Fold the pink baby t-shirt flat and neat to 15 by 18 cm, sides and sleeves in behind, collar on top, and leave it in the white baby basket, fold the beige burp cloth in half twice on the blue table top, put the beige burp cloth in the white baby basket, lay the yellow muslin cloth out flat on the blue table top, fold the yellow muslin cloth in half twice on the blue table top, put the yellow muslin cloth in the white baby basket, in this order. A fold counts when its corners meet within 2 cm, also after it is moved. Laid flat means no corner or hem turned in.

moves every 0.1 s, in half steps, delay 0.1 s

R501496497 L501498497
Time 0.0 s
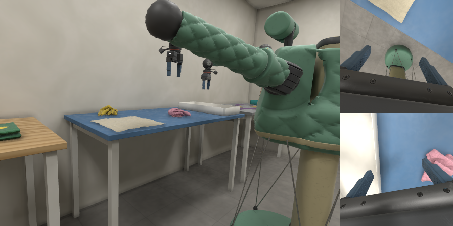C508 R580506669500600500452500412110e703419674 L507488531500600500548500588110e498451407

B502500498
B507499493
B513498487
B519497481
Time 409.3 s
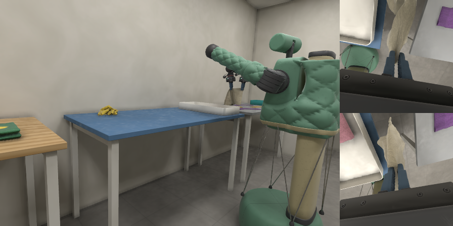C508 R661505752515599497571491570008e778461757 L681505730498599515571491570009e585429644

hold
hold
hold
hold
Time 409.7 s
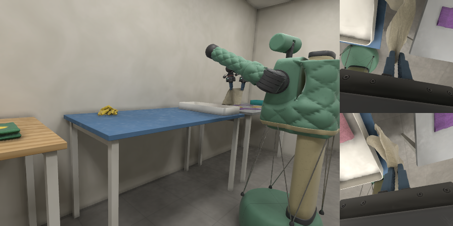C508 R661505751515599497571491570008e778461757 L681505730498599515571491570009e585429644

hold
hold
hold
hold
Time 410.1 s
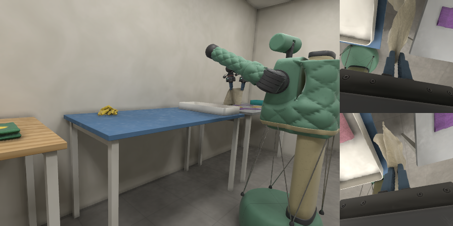C508 R661505751515599497571491570008e778461757 L681505730498599515571491570009e585429644

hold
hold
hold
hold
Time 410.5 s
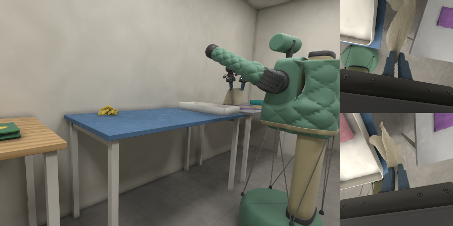C508 R661505751515599497571491570008e778461757 L681505730498599515571491570009e585429644

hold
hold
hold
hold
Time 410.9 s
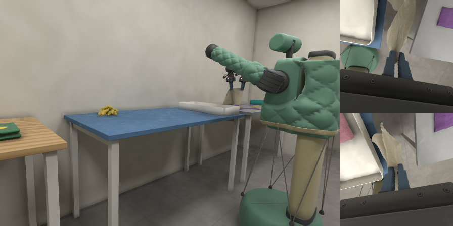C508 R661505751515599497571491570008e778461757 L681505730498599515571491570009e585429644

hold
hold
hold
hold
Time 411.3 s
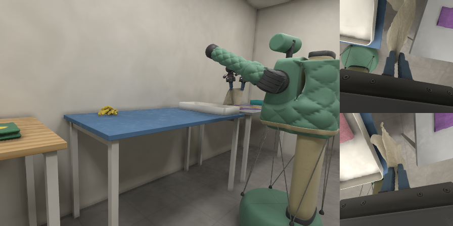C508 R661505751515599497571491570008e778461757 L681505730498599515571491570009e585429644

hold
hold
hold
R498484496 L498488496
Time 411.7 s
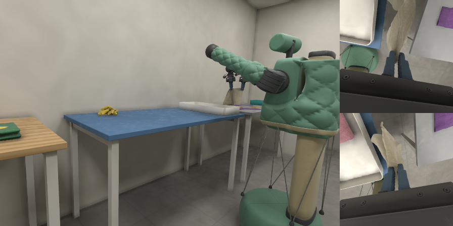C508 R661505751515599497571491570008e778461757 L681505730498599515571491570009e585429644

R498470496498500501500 L498474496498500501500
R498452496497500504500 L500454496497500504500
R498438496497500504500 L500438496497500504500
R498424496497500504500e494480496 L500424496497500504500e519474498
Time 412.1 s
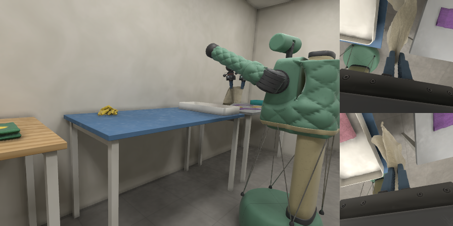C508 R661498752513599496571493570008e778459756 L681498730496599513571494570009e587425643

R498416496495500504500e494476496 L500418496495500504500e525470497
R498412496495500504500e492476497 L502414495495500504500e526472499
R498416496497500504500e492478497 L501416497495500504500
R497420499497502504500 L499422498
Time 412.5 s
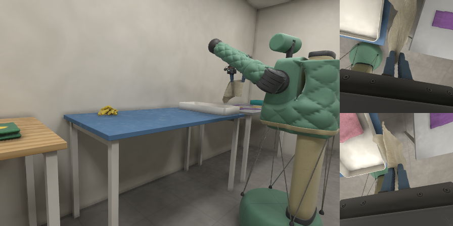C508 R661478751510599492571498570008e777453755 L681478730493599510572499570009e591416640

R496430497 L497432495499500503500
R490444489 L490446489
R480454481e478466495 L482452482
R463456469e467450491 L465456468
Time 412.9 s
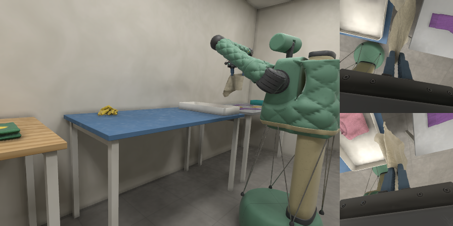C508 R660467750509599491572500570008e774447754 L680467729491599509572500570009e591412637

R447454454e448450494 L446458452
R433460443e435460498 L435460442
R427464440e427468499 L431464440
R426466438e422470499 L429466439
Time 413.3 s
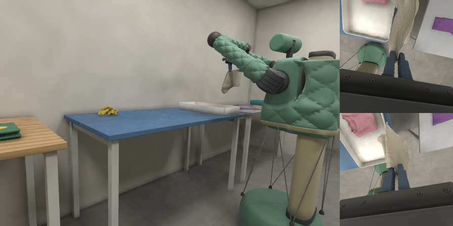C508 R647458741509599492572499570008e761435752 L667459720491599510572499570009e580409624

R429470439e423470497 L429470439
R426472438e419470492 L428470437
R428474437e418474490 L429474434
R424474434e414474488 L426474433
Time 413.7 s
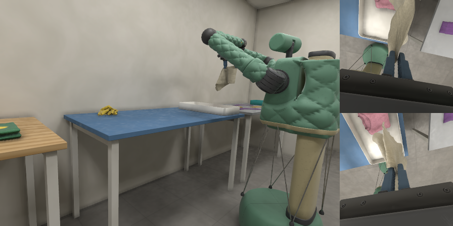C508 R631453728509599492572499570008e745427750 L651453707491599510572499570009e567408609

R423474437e415474485 L427474435
R431478440e422480484 L434478441
R439480447e428484483 L442480448
R456486463e446492488 L458486463
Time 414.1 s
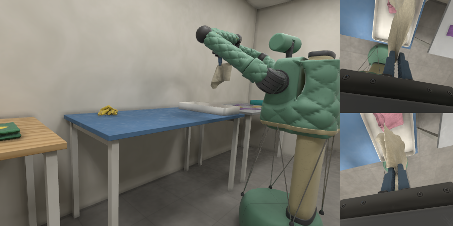C508 R615448714509599492572499570008e729421745 L635448693492599510572499570009e556410594

R474490477e462498494 L475492474
R490496487 L490496487
R498498496
hold
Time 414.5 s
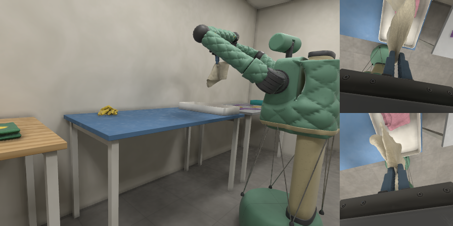C508 R610447710509599492572499570008e724419744 L630447689491599509572500570009e554410590

hold
hold
B499504500
B498511500
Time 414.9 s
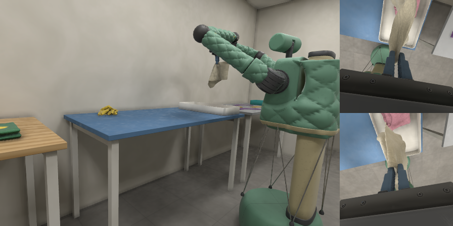C508 R610447710509599491572500570008e724419744 L630447689491599509572500570009e554410589

L498496492 B497520499
B496528499
B494536500
B493543500
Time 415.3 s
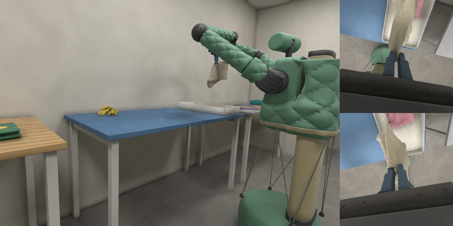C508 R604447702509599491572500570008e716419734 L624447681491599509572500570009e546410579

B492549500
B491555500
B491559500
B490563500
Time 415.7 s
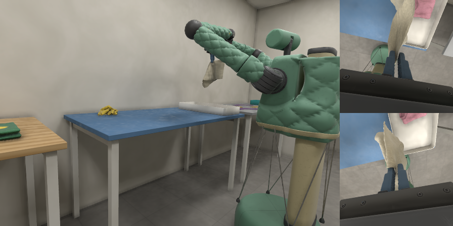C508 R590447684509599491572500570008e702419715 L610446663491599509572500570009e532410560

B489565501
B489566501
B490565500
B490564500
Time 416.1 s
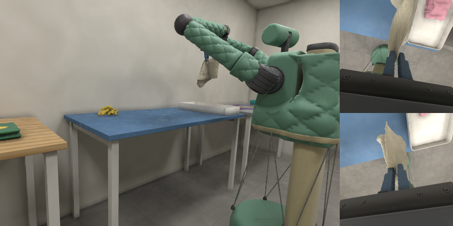C508 R570446657509599492572499570008e685419692 L590446636491599509572500570009e514410537

B490561500
B491557500
L504498500 B492551500
B492547500
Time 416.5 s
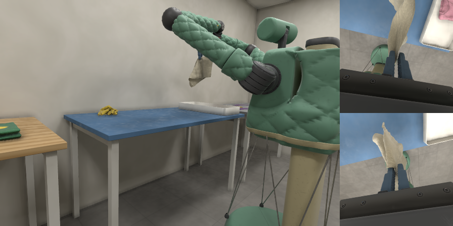C508 R555447637509599492572499570008e670419671 L575446616491599509572500570009e499410517

B494539500
B495533501
B496524500
B497516500
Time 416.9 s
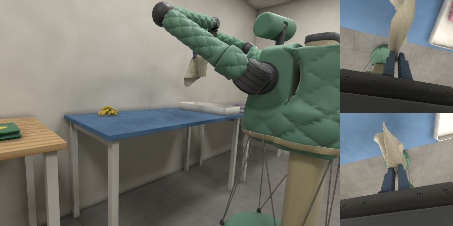C508 R546447625509599492572499570008e661419660 L566446604491599509572500570009e490410505

B499507500
hold
hold
hold
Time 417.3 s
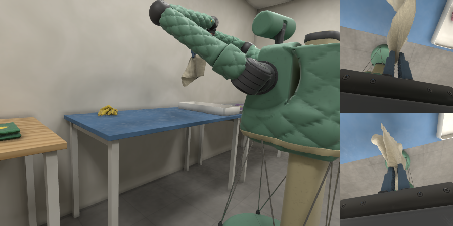C508 R545447624509599492572499570008e659419658 L565447603491599509572500570009e489410504

R500496496
hold
hold
hold
